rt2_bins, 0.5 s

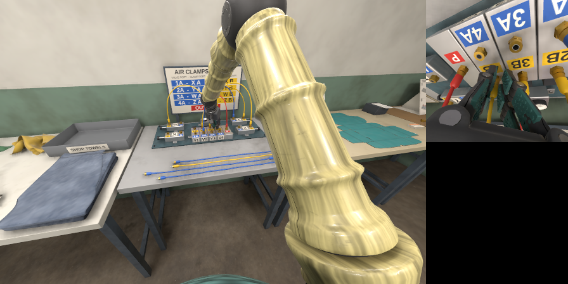R 923 -313 75, 35 -32 -88, 69 73 1, 13. Base. Head -18 34. Camera 133 -28 510, 78 -26 -56, -32 -95 0

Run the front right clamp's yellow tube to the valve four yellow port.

0 128 128 139 128 128 128 240 128 128 128 128 128
